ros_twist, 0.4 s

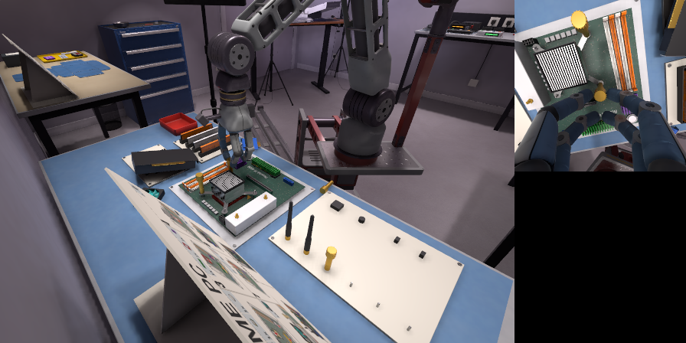R 597 -430 79, 1 -1 -100, -86 -51 0, 19, tips 18 -18 146, 18 17 146, -18 10 143, -18 -9 144. Base. Camera 1159 -365 439, -81 -1 -59, -1 100 -1

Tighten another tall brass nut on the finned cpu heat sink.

twist: {linear: {x: -0.020, y: -0.031, z: 0.001}, angular: {x: 0.00, y: 0.01, z: 2.09}}
gripper: {position: 0.020}
thumb: {thumb_x: 0.000, thumb_y: 0.000, thumb_z: 0.000}
index: {index_x: 0.000, index_y: 0.000, index_z: 0.000}
middle: {middle_x: 0.000, middle_y: 0.016, middle_z: 0.005}
ring: {ring_x: 0.000, ring_y: -0.019, ring_z: 0.005}
cmd_vel: {linear: {x: 0.000, y: 0.000}, angular: {z: 0.000}}
